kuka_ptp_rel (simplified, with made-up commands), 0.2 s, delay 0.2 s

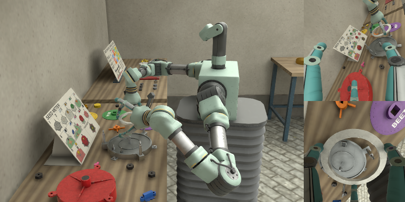R joints 85 23 -83 102 127 -119 -69, 472 -63 139, 0 -1 -100, -99 -16 0, 142, tips 0 -85 144, 72 42 145, -74 42 144. L joints -28 61 61 135 -87 68 -132, 364 341 332, 71 -64 -29, -69 -72 -11, 142, tips 0 82 147, 71 -41 147, -71 -41 147. Torso joints 370. Base. Camera 6 1424 844, 22 -90 -37, -97 -22 -3

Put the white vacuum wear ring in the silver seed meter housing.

R: PTP_REL {A1 -1.18, A2 -3.08, A3 0.70, A4 -2.83, A5 -1.01, A6 -0.72, A7 0.23}
R: GRIP(138.3)
L: PTP_REL {A1 -0.02, A2 -0.04, A3 -0.07, A4 0.13, A5 -0.10, A6 -0.09, A7 0.08}
